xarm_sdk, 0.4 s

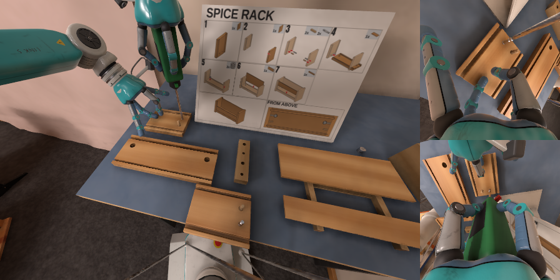R 491 54 185, 0 0 -100, 31 -95 0, 35, tips 0 -23 122, 24 0 122, 0 25 122, -24 0 122. L 501 128 35, -17 -55 -82, -25 -78 57, 13, tips 0 12 123, 95 0 110, 0 -14 124, -90 0 114. Base. Head -5 52. Camera 149 -7 332, 61 -5 -79, -9 -100 0
right.set_servo_cartesian([491.4, 53.7, 185.1, -179.8, 0.2, 18.0])
right.set_gripper_position(234)
right.move_thumb(0.0, -23.5, 121.9)
right.move_index(23.8, 0.0, 121.9)
right.move_middle(0.0, 24.7, 121.9)
right.move_ring(-24.4, 0.0, 121.9)
left.set_servo_cartesian([500.6, 128.4, 34.7, 144.9, -0.5, -17.5])
left.set_gripper_position(85)
left.move_thumb(0.0, 11.7, 122.8)
left.move_index(95.2, 0.0, 109.5)
left.move_middle(0.0, -14.3, 123.5)
left.move_ring(-89.8, 0.0, 113.9)
base.move(0.0, 0.0, 0.0)
head.move(-5.1, 52.0)

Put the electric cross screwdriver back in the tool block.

right.set_servo_cartesian([491.9, 53.7, 176.8, -179.8, 0.4, 17.0])
right.set_gripper_position(134)
right.move_thumb(0.0, 8.4, 101.0)
right.move_index(-18.9, 0.0, 87.4)
right.move_middle(0.0, -18.1, 87.4)
right.move_ring(18.4, 0.0, 87.4)
left.set_servo_cartesian([501.8, 130.0, 31.5, 145.0, -0.3, -17.3])
left.set_gripper_position(280)
left.move_thumb(0.0, 22.7, 122.7)
left.move_index(96.5, 0.0, 108.2)
left.move_middle(0.0, -39.6, 125.7)
left.move_ring(-94.4, 0.0, 109.9)
head.move(-5.2, 52.0)
